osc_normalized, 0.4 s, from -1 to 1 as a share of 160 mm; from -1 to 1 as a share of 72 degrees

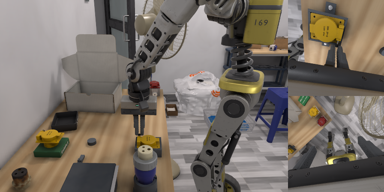R 340 -31 434, 0 0 -100, 0 -100 0, 110. L 219 500 49, 0 0 -100, 90 43 0, 6. Base. Camera -103 1046 449, 45 -80 -39, -87 -48 0

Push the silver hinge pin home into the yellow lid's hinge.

[0.000, 0.000, 0.000, 0.000, 0.000, 0.000, -1.00, -0.030, 0.060, -0.002, 0.000, 0.000, 0.000, 0.99, 0.000, 0.000, 0.000]
